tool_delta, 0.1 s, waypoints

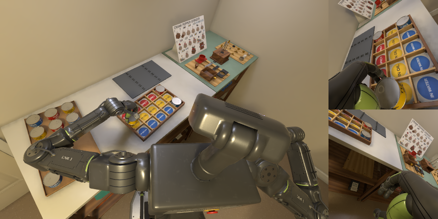R 536 706 404, -5 100 7, -44 -8 89, 28, tips 15 25 124, 24 68 125, 6 69 125, -10 40 66, -22 39 59. L -99 743 491, 0 100 -1, -39 -1 -92, 59, tips 15 -8 124, 24 -83 125, 6 -82 125, -10 -43 56, -22 -41 51. Base. Camera 851, 9 80 60, 99 -12 0

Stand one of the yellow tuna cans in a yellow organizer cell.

R500500500500500500501t500500500i500500500m500500500r500500500l500500500 L555336500500499496486t500482498i499509499m500509498r500500499l501501501 B500500500
